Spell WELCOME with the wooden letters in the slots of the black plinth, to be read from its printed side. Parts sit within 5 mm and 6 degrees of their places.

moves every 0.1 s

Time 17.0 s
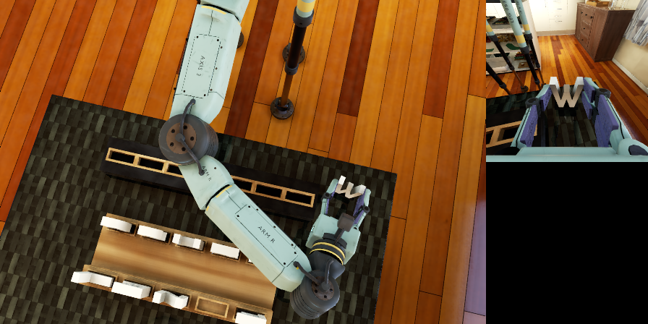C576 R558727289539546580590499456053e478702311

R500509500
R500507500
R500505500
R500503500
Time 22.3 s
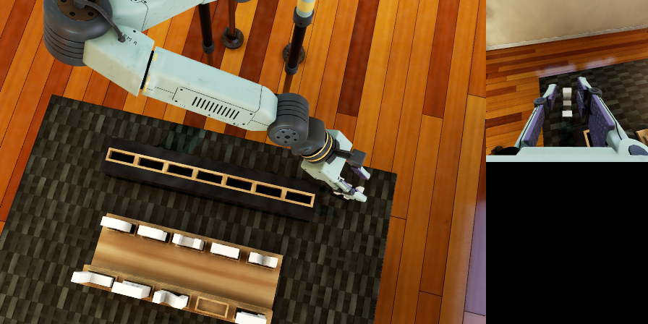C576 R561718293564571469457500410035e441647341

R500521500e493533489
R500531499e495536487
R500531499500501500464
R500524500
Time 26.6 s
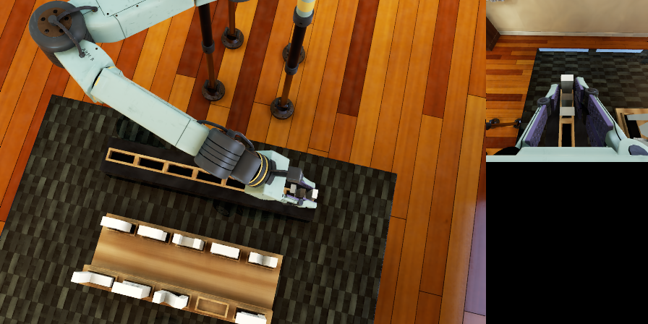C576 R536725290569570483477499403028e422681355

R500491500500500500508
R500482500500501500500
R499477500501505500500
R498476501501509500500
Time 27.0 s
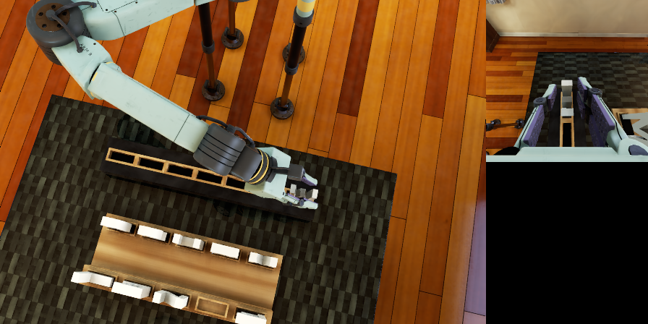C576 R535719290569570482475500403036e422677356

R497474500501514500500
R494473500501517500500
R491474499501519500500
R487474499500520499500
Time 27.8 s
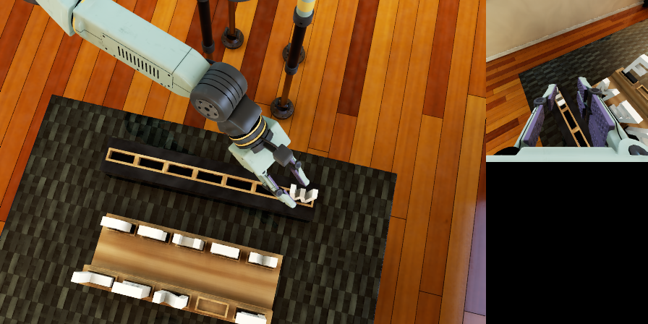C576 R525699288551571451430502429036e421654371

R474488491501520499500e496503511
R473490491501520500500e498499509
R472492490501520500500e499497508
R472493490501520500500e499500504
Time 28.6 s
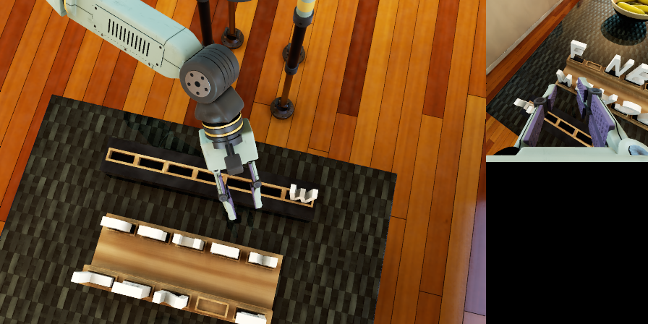C576 R502692280518572433402504479036e420653377

R471497489501520500500e503495495
R472498489501520501500e503496493
R472498489500520500500e502504489
R472498489501520500500e504499489
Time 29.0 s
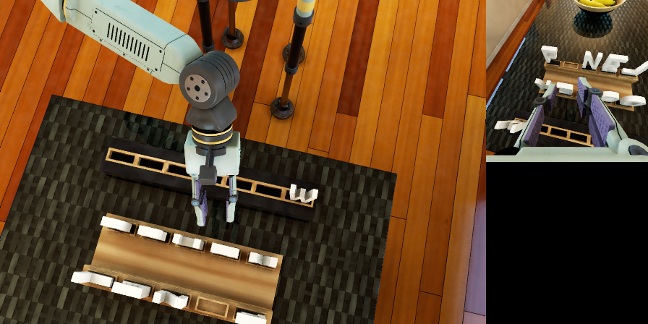C576 R490691276498573432400505507036e420653374

R472498489501520500500e505495489
R472498489501520501500e504503484
R472499488501521500500e504503483
R471500488501521500500
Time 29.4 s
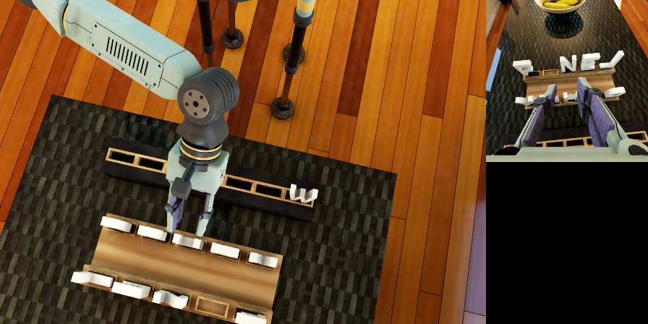C576 R479691272481574435405505532036e422653368

R473500489500520500500e507496486
R472500489501520501500e505507481
R473501489501520500500e506507481
R473501489501520500500e508499484
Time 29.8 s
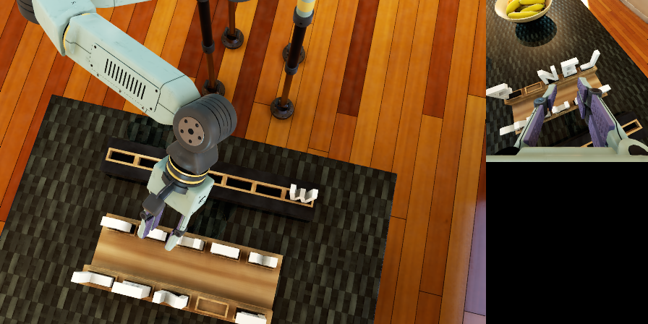C576 R466691266462575446421504561036e424654361

R473501489501520500500
R473501489501520500500
R473502488501520500500
R474502489500520501500
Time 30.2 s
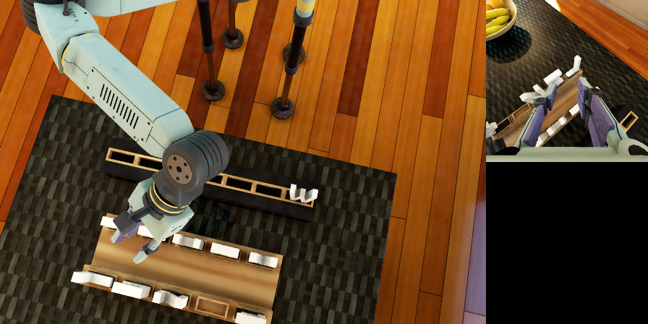C576 R456691262450576459439504579036e428652355

R474503489500520501500
R474503489501519500500e513496483
R474504488501519500500e513497483
R474504488500520500500e514500481
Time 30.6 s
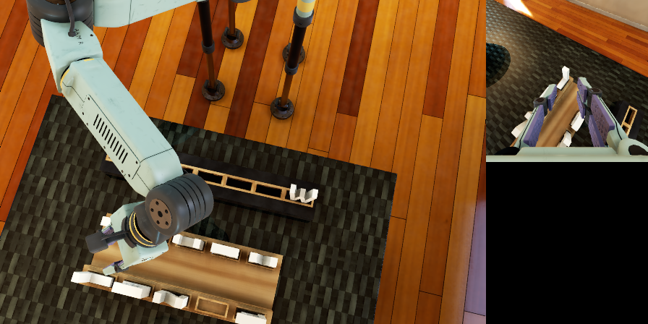C576 R444693257440576478468502595036e433651347

R474506488500520500500
R474507489501519500500
R475508489501519500500
R476510489501520500500
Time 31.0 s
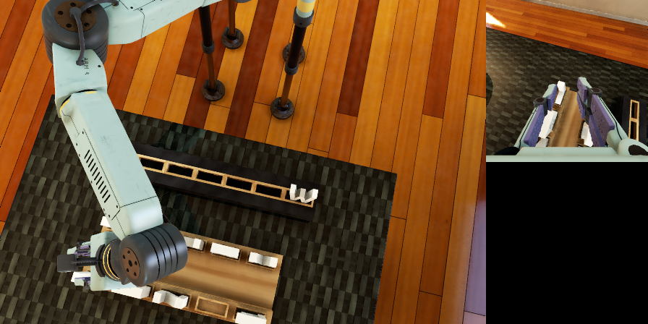C576 R434695253436577494492501600036e439654338

R478513490501519500500
R482516491500517501500
R487518494500513501500
R493518496500508501500
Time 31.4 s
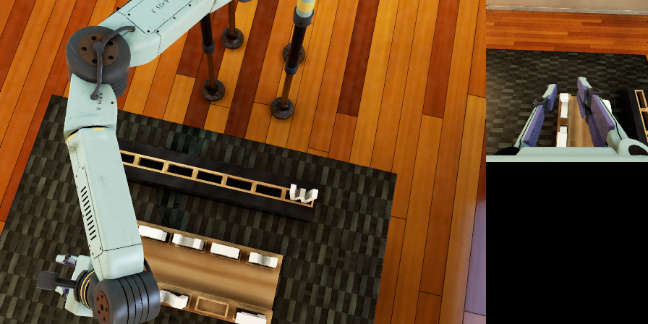C576 R425702249437577514521500598036e447660329

R497514498
R499509499e500501499
R500505500500500500500e500498501
hold
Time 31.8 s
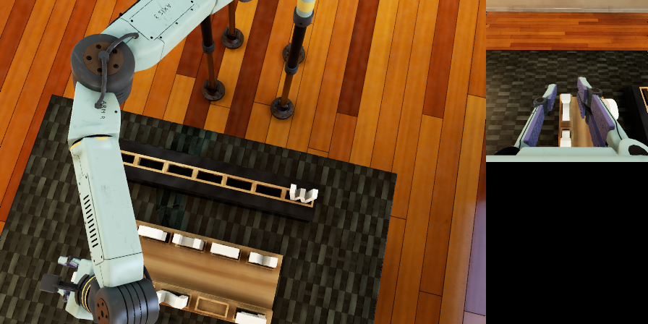C576 R424706248437576516524500597036e447661328

hold
hold
R500510499
R500521498
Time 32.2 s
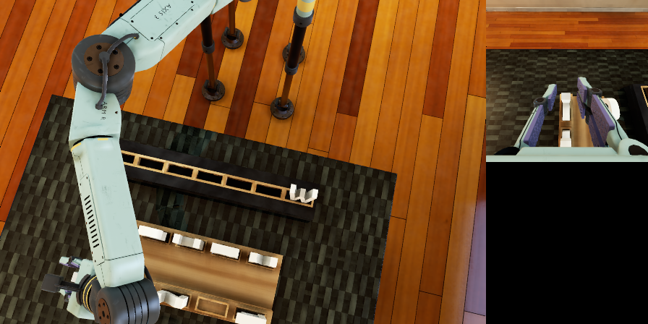C576 R424709248438576516524500597036e447662328

R500530498
R500531499499500500464
R500524500
R500515501
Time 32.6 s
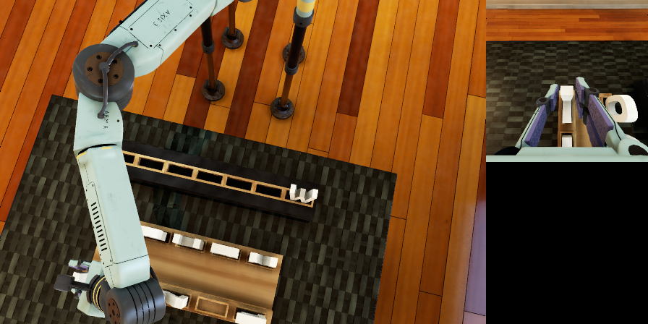C576 R424720248437576515524500597026e446668327

hold
R500501500
hold
hold
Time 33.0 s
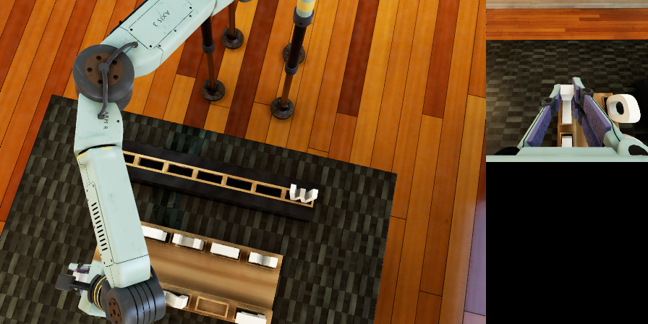C576 R424720248437577515524501597017e446668327

R500493500500497500500
R501486500500495500500
R502481501500490500500
R503481502501486499500
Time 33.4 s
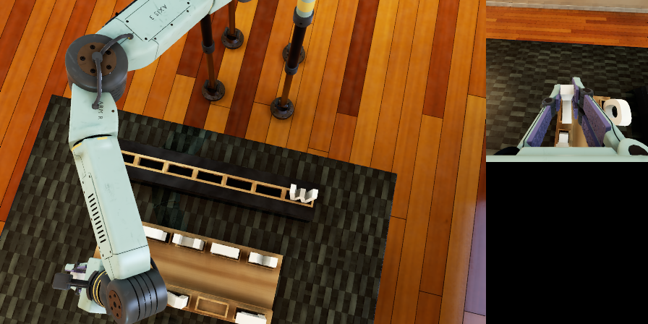C576 R425715248436576508513500599017e444665330

R506481504501483499500
R509481506500481500500
R512483509500480500500
R515486511500479500500
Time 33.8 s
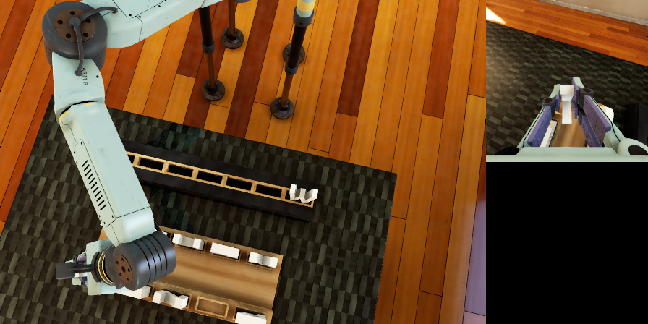C576 R429707251436577490485500599017e437658340

R517489511500480500500
R517491511500480500500
R518491511500480499500
R518493511501480499500
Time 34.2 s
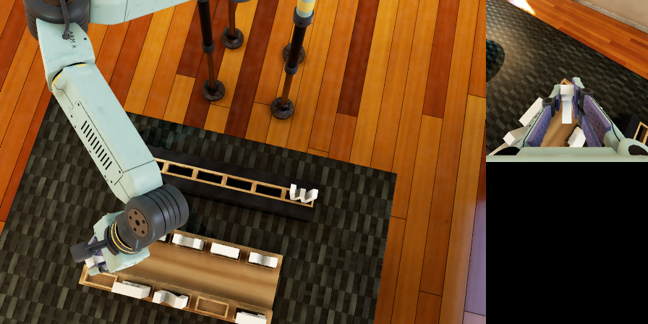C576 R437703256442576472457501590017e430653351

R519494511501481499500e486502523
R520494511500480500500e483513522
R520495512500480500500e483515522
R519496511500480500500
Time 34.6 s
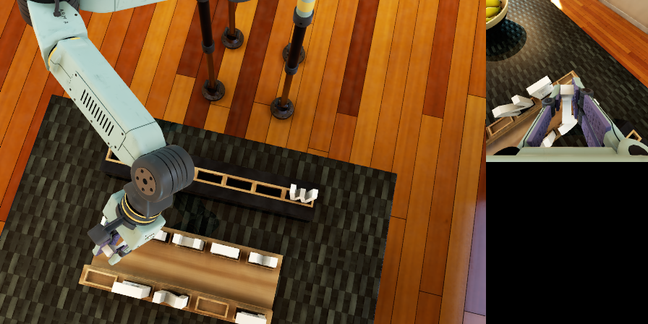C576 R445701260452577457433500574017e424656360

R520496511500480500500
R520496512500480500500
R520497512500480499500
R520498511501479499500
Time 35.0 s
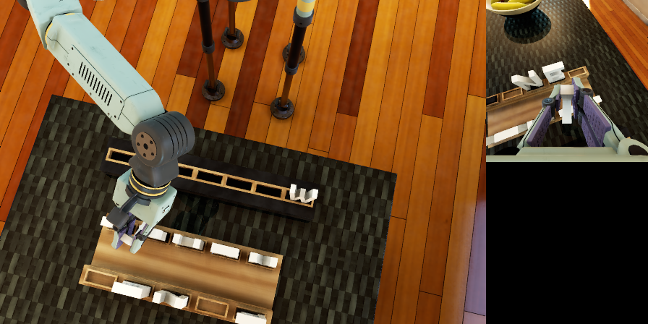C576 R453700265467576445415500552017e420658370

R521498511501479500500
R522498511500479500500
R521499512500480500500
R520499512500480500500
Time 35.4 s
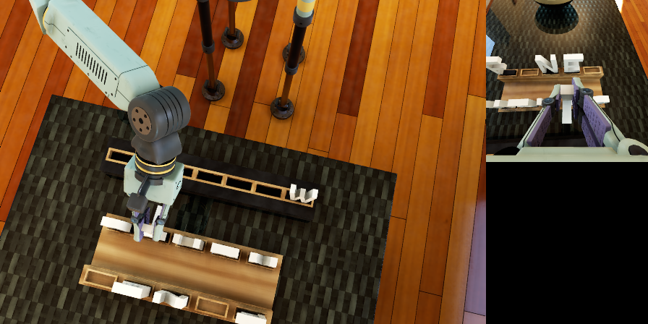C576 R461699269482577438404500528017e416662377

R521499512500480500500e496504517
R521500511500480499500e496504517
R522500512500479499500
R521500511500479500500
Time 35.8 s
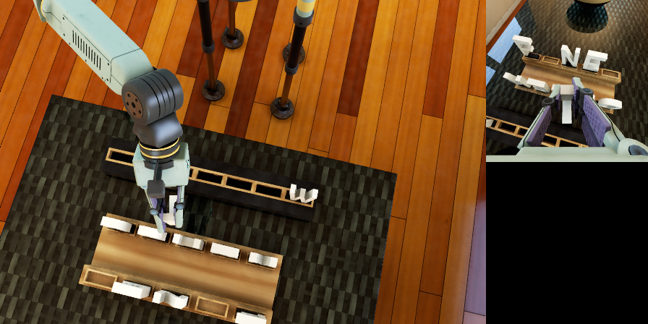C576 R471699275503576436400500495017e414665384

R521501512500480500500
R521502512500480500500
R521503512500480500500
R522503512501479500500
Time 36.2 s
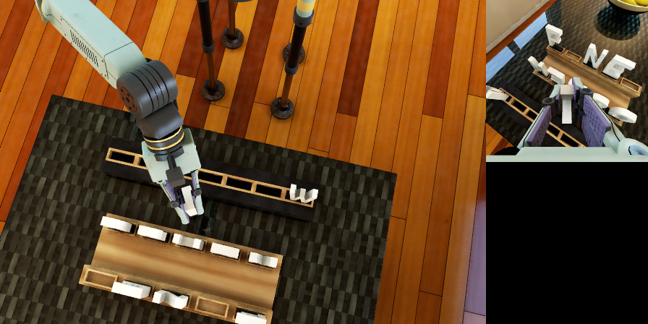C576 R480699280521576439406500466017e413671387

R521504512501479500500
R521505512500479500500
R521505513500480499500
R520506513500480499500
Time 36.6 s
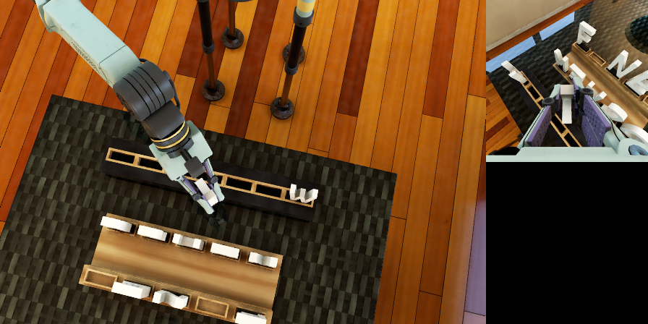C576 R489701285539576448420500440017e412679386

R520507512500480500500
R520508512500479500500
R519508512500479500500
R518510512500479500500
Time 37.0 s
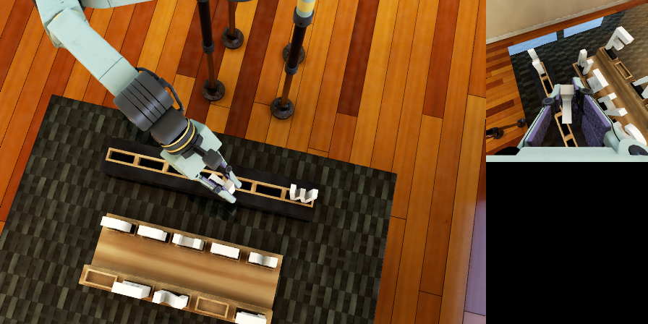C576 R497705290552576462441500419017e413686382

R518511512500480500500
R517513512501480500500
R515514511501481500500
R512515509500482500500
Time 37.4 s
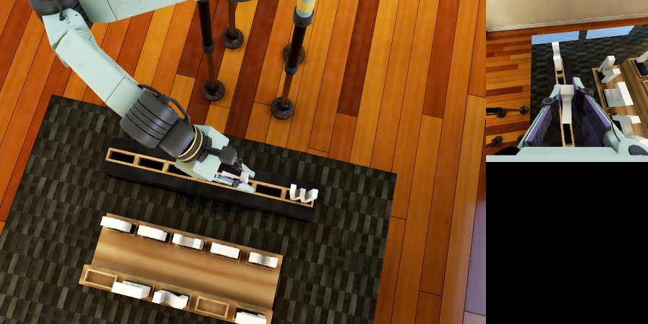C576 R504710295561576478466500406017e414693376

R509516507500487500500
R506516505500491501500
R503512502
R501509500
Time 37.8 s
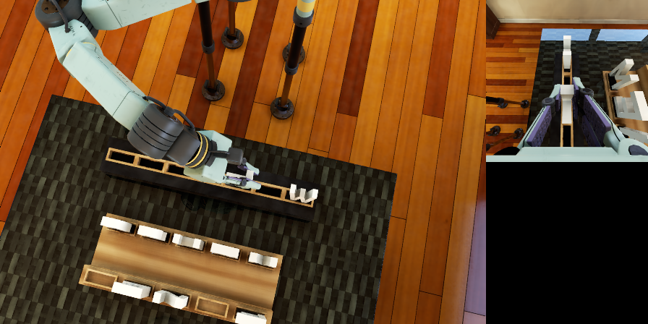C576 R506716296563577485477500403017e416697373

R500505500500500500500
hold
hold
R500507500
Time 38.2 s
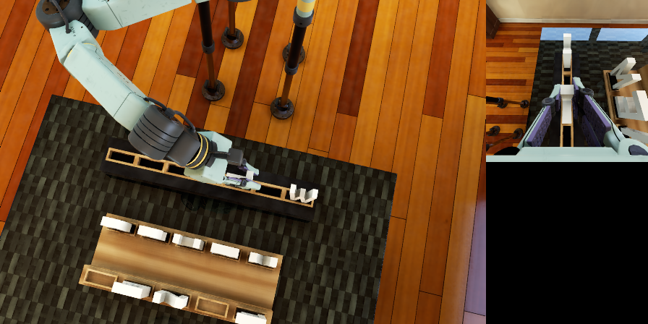C576 R506717296563577485477500403017e416698374

R500514500
R500517500
R500516500
R500513500
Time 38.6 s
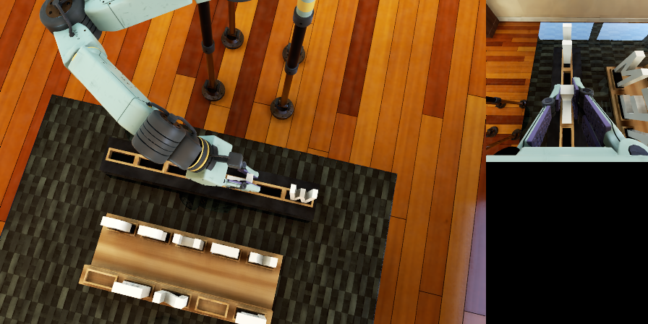C576 R506723296563576485477500403017e416701375

R500509500500500501511
R500504500
R500501500500500500500
hold
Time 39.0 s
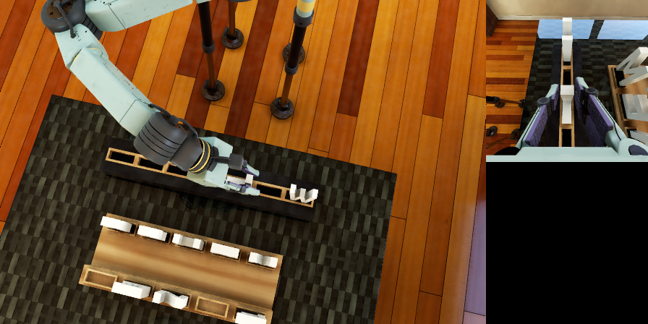C576 R506726296562577485477500403028e416702375

hold
hold
R500492501500500500508
R500482501
R499470500
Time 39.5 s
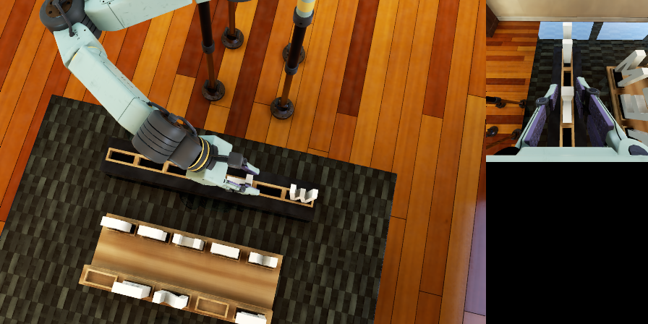C576 R506723297563577485477500403031e416701375

R497463497
R494462485
R490466472
R488475460
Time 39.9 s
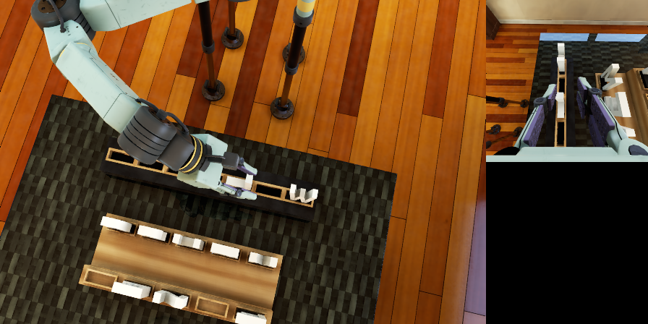C576 R504707291562577485477500403036e416692368

R487486454
R486497449
R486508450
R488519456
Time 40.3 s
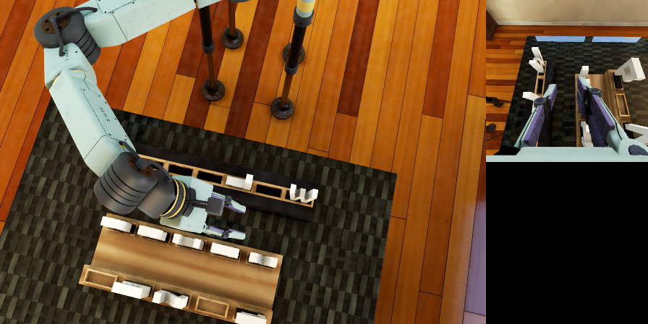C576 R498704271563577486478501403036e421689355

R491526465499501500500
R494526477
R497521488
R499513496
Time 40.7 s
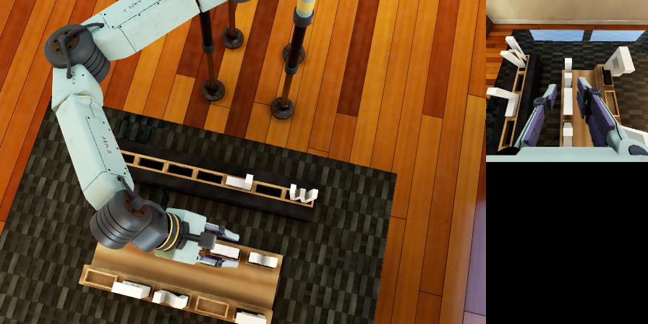C576 R495714261563576486477500403036e425692350

R500508499
R500504500
hold
hold
hold
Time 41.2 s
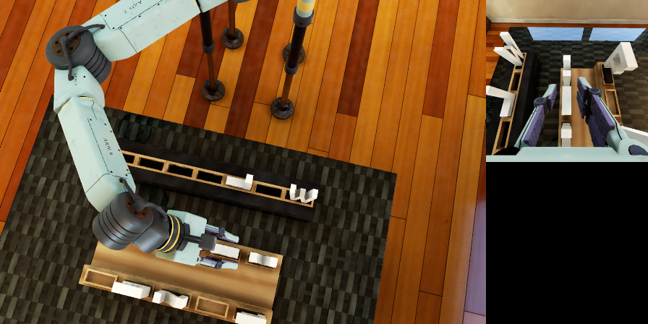C576 R495716260563576485477500403036e425694350

R500511501
R500522501
R500530500
R500531499500500500464
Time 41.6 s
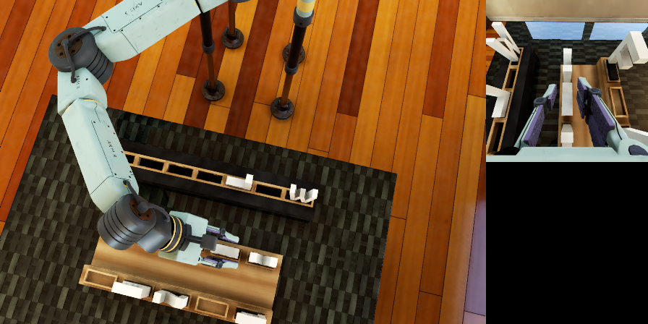C576 R495722260563577485477500403036e425698351

R500524500
R500514500
R500506500
hold
